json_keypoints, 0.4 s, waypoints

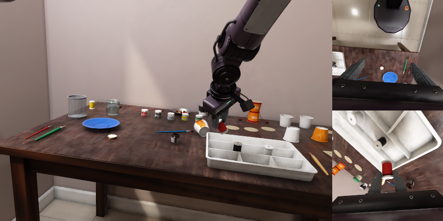R 532 -442 119, 58 -5 -82, -61 64 -47, 26. L 303 -38 431, 0 0 -100, 0 100 0, 110. Camera -201 -389 317, 96 16 -24, 18 -98 7
{"right": {"points": [462.5, -436.0, 216.4, 545.9, -456.3, 129.4, 517.5, -426.7, 107.6]}, "left": {"points": [302.8, -38.7, 551.0, 302.6, 26.6, 431.1, 302.5, -103.4, 430.8]}}

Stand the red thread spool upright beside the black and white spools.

{"right": {"points": [459.6, -487.1, 208.8, 543.2, -495.8, 122.5, 536.6, -477.5, 116.7]}, "left": {"points": [302.8, -38.3, 550.9, 302.7, 26.9, 431.0, 302.7, -103.1, 430.9]}}
